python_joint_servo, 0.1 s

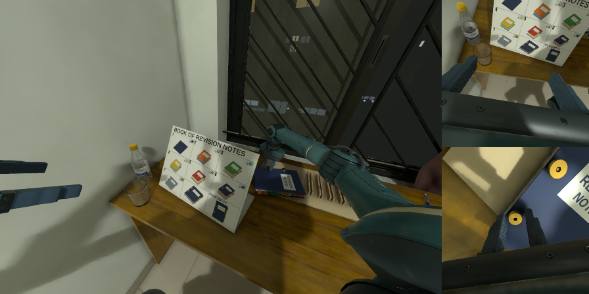R joints 65 46 -62 44 71 -84 -113, 558 -481 803, 0 0 -100, -95 -33 0, 29. L joints 51 60 -17 135 -92 81 13, 403 175 1113, 54 -56 -63, -75 -67 -5, 110. Torso joints 359. Base. Camera 112 -34 1307, 77 -32 -55, -38 -93 0
right.servo_j([1.136, 0.797, -1.081, 0.776, 1.239, -1.468, -1.980])
right.gripper.move(0.029)
left.servo_j([0.893, 1.053, -0.295, 2.353, -1.613, 1.411, 0.230])
left.gripper.move(0.110)
torso.move(0.359)
base.move(0.000, 0.000, 0.000)

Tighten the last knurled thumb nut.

right.servo_j([1.139, 0.801, -1.090, 0.777, 1.250, -1.465, -2.462])
